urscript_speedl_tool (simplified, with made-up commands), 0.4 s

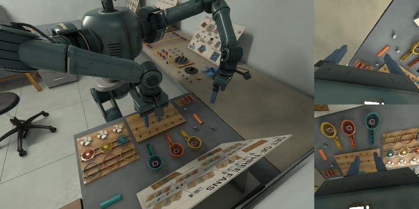R -25 442 369, 0 100 0, -86 0 -52, 40. L 294 479 566, -1 100 0, -64 -1 -76, 110. Base. Camera 592, -1 69 72, 100 2 0

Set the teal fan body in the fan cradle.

right: speedl(in_tool([0.054, 0.056, 0.189, 0.01, 0.00, 0.23]), a=5)
right: rq_move(175)
left: speedl(in_tool([0.000, 0.000, 0.000, 0.00, 0.00, 0.00]), a=5)
left: rq_move(0)
set_base([0.000, 0.000, 0.000])
